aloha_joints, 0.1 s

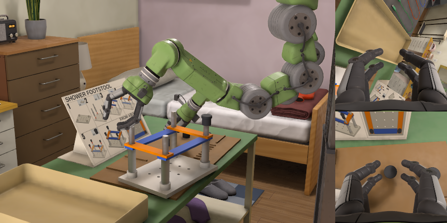R joints -5 -26 42 79 147 68 -86, 544 -208 83, 61 -15 -78, -25 -97 -1, 46, tips 18 -31 147, 18 31 147, -18 31 147, -18 -31 146. L joints 25 -16 68 75 33 -105 -152, 564 428 318, 58 28 -77, 73 25 64, 35, tips 18 26 147, 18 -26 147, -18 -26 146, -18 25 146. Torso joints 829. Base. Camera 74 1671 741, 24 -93 -29, -97 -26 1
[0.442, -0.285, 1.187, 1.311, 0.571, -1.832, -2.654, 0.28, 0.018, 0.026, 0.147, 0.018, -0.026, 0.147, -0.018, -0.026, 0.146, -0.018, 0.025, 0.146, -0.088, -0.459, 0.725, 1.385, 2.571, 1.192, -1.494, 0.36, 0.018, -0.031, 0.147, 0.018, 0.031, 0.147, -0.018, 0.031, 0.147, -0.018, -0.031, 0.146, 0.829, 0.000, 0.000, 0.000]

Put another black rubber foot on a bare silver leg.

[0.442, -0.283, 1.188, 1.310, 0.572, -1.833, -2.653, 0.28, 0.018, 0.026, 0.147, 0.018, -0.026, 0.146, -0.018, -0.026, 0.147, -0.018, 0.025, 0.147, -0.089, -0.409, 0.681, 1.330, 2.583, 1.131, -1.460, 0.37, 0.018, -0.031, 0.146, 0.018, 0.032, 0.147, -0.018, 0.031, 0.146, -0.018, -0.030, 0.146, 0.828, 0.000, 0.000, 0.000]
